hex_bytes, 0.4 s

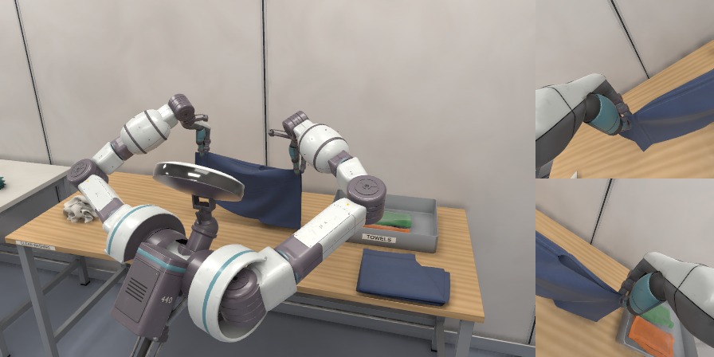R 108 718 1754, 0 100 -1, 28 1 96, 0, tips 22 50 152, 30 70 155, 6 67 153. L -289 677 1877, 1 100 0, -28 0 -96, 0, tips 22 -46 154, 31 -67 156, 6 -66 155. Base. Camera 1799, -1 40 92, 100 2 0

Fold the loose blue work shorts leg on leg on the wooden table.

8017FD79B800800800FFF8008008008008008008008008007FD806790800800800FFF800800800800800800800800800800800800
